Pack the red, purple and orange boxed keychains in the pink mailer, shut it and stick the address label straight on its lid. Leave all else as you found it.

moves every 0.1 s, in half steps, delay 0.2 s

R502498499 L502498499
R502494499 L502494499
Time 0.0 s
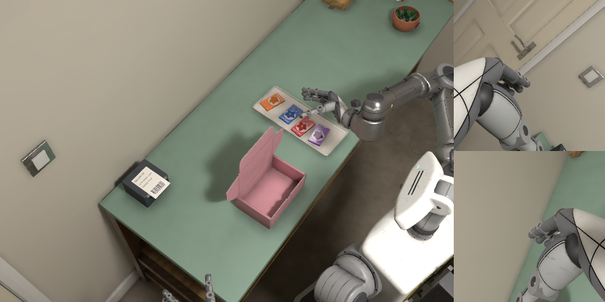C556 R554804498403517515519525595104t509490633i525612635m507613635r489613631e668799512 L465821351459508591591502541104t509510633i525388635m506387635r489387631e561883293

R502484499e500486500 L502484499e498486501
R501472497e500472500 L502472499e503472503
R503460497e500462500 L502460499e501460502
R504450499e500456500 L501450497e492456496
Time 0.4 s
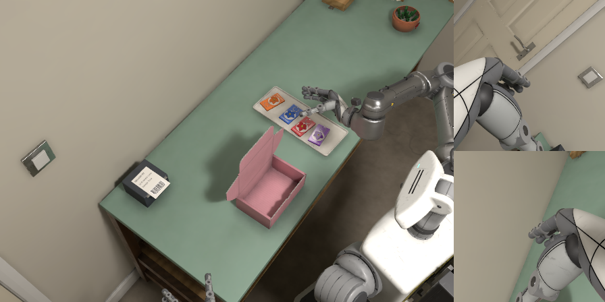C556 R554802498403517515519525595104t509490633i525612635m507613635r489613631e668798512 L465818352459508591591502541104t509510633i525388635m506387635r489387631e561882293

R502446499e500452500 L501446497e488454496
R502450499e500454500 L502450499e491458499
R502454499e500458500 L502454499e496460501
R501458497e500460500 L504458499e501460502
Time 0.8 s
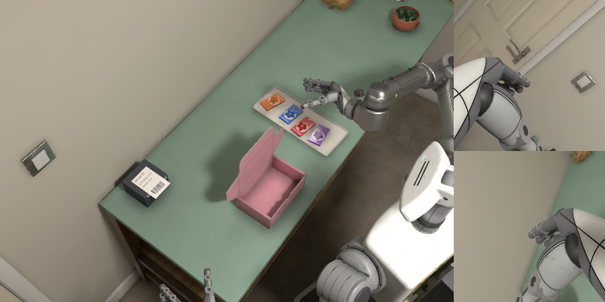C556 R555790498403517515519525595104t509490633i525612635m507613635r489613631e668786512 L465806352459508591591502541104t509510633i525388635m506387635r489387631e559870293

R501460497e500460500 L503460497e503460501
R502460499e500462500 L501460497e501460502
R502458499e500460500 L502458499e501460502
R501456497e500460500 L502456499e498460501
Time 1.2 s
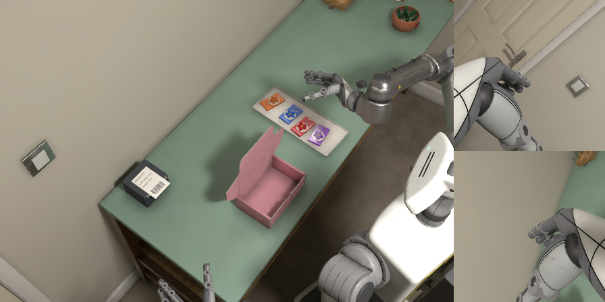C556 R554781498403517515519525595104t509490633i525612635m507613635r489613631e668777512 L465797351459508591591502541104t509510633i525388635m506387635r489387631e559861293

R503456497e500460500 L502456499e498460501
R504460499e502462499 L501460497e503460501
R502470499e502466499 L502470499e513464506
R502482499e500480500 L502482499e511478507
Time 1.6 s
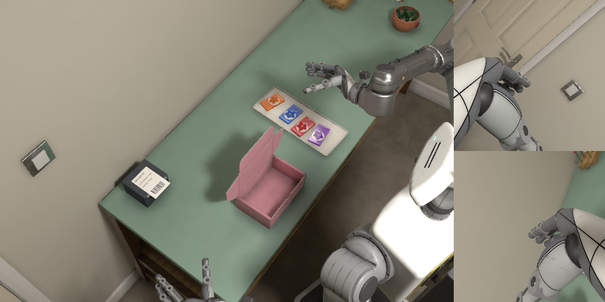C556 R555773498403517515519525595104t509490633i525612635m507613635r489613631e668770512 L465789352459508591591502541104t509510633i525388635m506387635r489387631e559854293

Re503494501
hold
hold
hold
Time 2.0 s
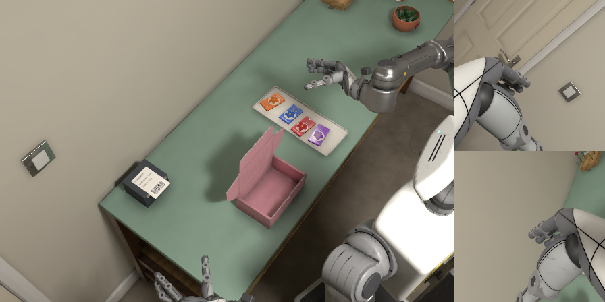C556 R555770498403517515519525595104t509490633i525612635m507613635r489613631e668765512 L465786352459508591591502541104t509510633i525388635m506387635r489387631e561849294

hold
L505496502502502499500
L506492513509506497500
L509484525520514495500e482502502
L511476537527520493500e474500498
L514468548536528488500e465500504
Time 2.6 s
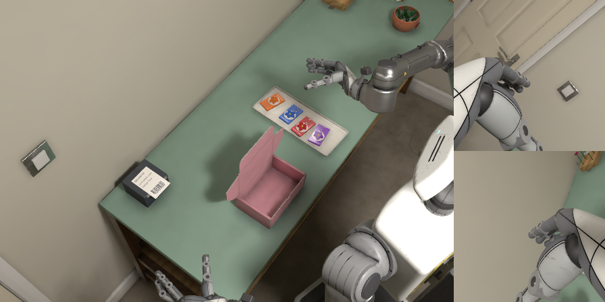C556 R555770498403517515519525595104t509490633i525612635m507613635r489613631e668765512 L465785354462504593593498538104t509510633i525388635m506387635r489387631e560849294

L522460556544536481500e458498508
L525450561550542474500e452498508
L528444562555548468500e446496508
L531440559560556460500e441496512
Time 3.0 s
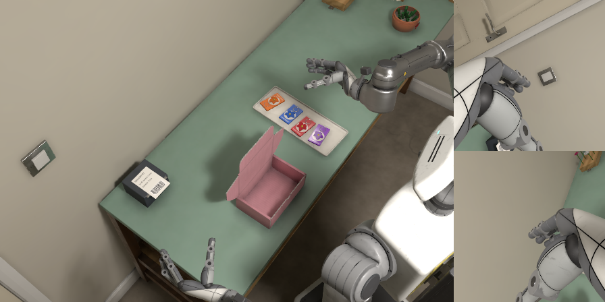C556 R554770498403517515519525595104t509490633i525612635m507613635r489613631e668765512 L470776365484479596597479512104t509510633i525388635m506387635r489387631e551849295

L530436555561564449500e435494514
L525434553559570439500e427488517
L517434549556574430500e424486520
L508438548552580418500e421482521
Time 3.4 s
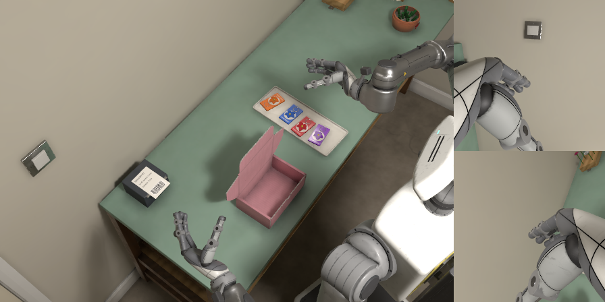C556 R554770498403517515519525595104t509490633i525612635m507613635r489613631e668765512 L477761378509439579577454456104t509510633i525388635m506387635r489387631e537847298

L495444548544586408500e419478524
L482454553536590401500e418474526
L471466563527592393500e418468526
L461478577516592388500e420462526
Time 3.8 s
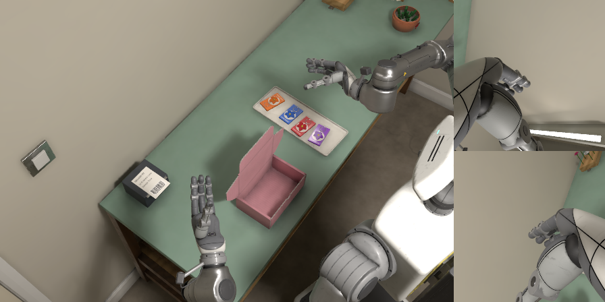C556 R554770498403517515519525595104t509490633i525612635m507613635r489613631e668765512 L477748388497412547500453412104t509510633i525388635m506387635r489387631e519842303

L456490587505592386500e420456526
L454502594498588384500e423452527
L452506601491580382500e424446526
L456504606485570384500e425440528
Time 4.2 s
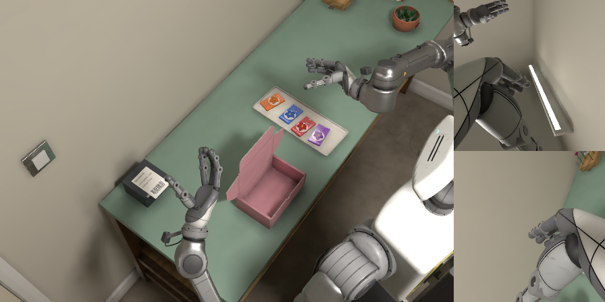C556 R554770498403517515519525595104t509490633i525612635m507613635r489613631e668765512 L467744403462423552425492434104t509510633i525388635m506387635r489387631e506835307

L463506608480560386500e429434529
L472518607472552389500
L485532605465546392500
L495546597458538396500
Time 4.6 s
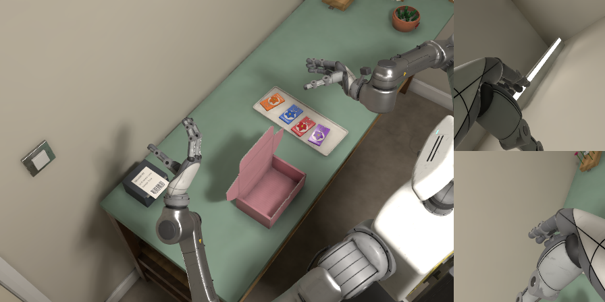C556 R554770498403517515519525595104t509490633i525612635m507613635r489613631e668765512 L456749431454479586430568479104t509510633i525388635m506387635r489387631e486819316

L504560585453532400500
L513570569452524404500e459428516
L520576552450518411500e467436516
L526578538448512418500
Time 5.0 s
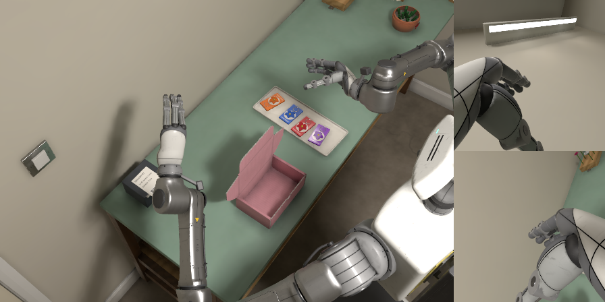C556 R554770498403517515519525595104t509490633i525612635m507613635r489613631e668765512 L456763453487535593490593464104t509510633i525388635m506387635r489387631e476803320

L526574521447506425500
L527570505449502433500
L527562493452498440500e482440504
L524554485456496447500e485442501
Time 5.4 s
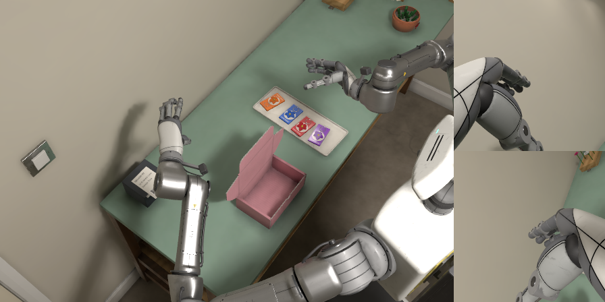C556 R554770498403517515519525595104t509490633i525612635m507613635r489613631e668765512 L462782460526563573536564432104t509510633i525388635m506387635r489387631e471790322

L521544482462496456500e490456501
L521538480466494463500e492464503
L519530481471494472500e494472502
L513518483478496478500e495476504
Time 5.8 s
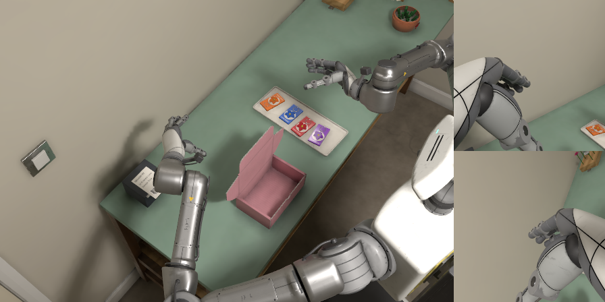C556 R554770498403517515519525595104t509490633i525612635m507613635r489613631e668765512 L467793456548568555554526420104t509510633i525388635m506387635r489387631e469782321

L511512488487498486500e497484503
L506506494493498492500
hold
L504498499498500501500
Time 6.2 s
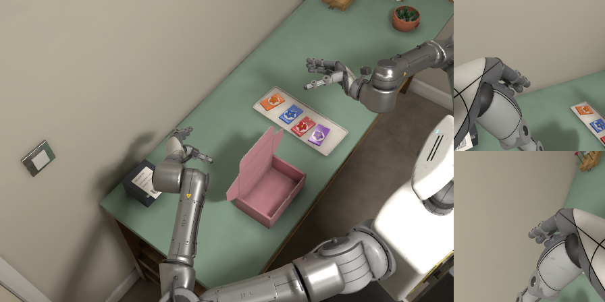C556 R554770498403517515519525595104t509490633i525612635m507613635r489613631e668765512 L471799452559567545560501420104t509510633i525388635m506387635r489387631e468776321

hold
hold
hold
hold
